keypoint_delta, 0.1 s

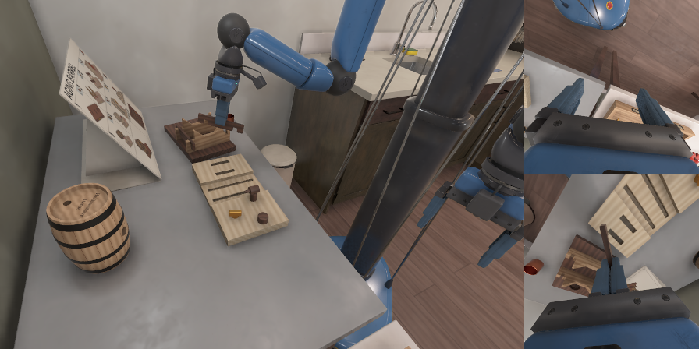R -82 359 675, -13 99 -5, -15 -7 -99, 6. L 376 357 298, -9 99 -8, 66 0 -75, 94. Base. Camera 515, 6 63 78, 100 -9 0

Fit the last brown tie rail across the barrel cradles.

R498488527498500494493499507
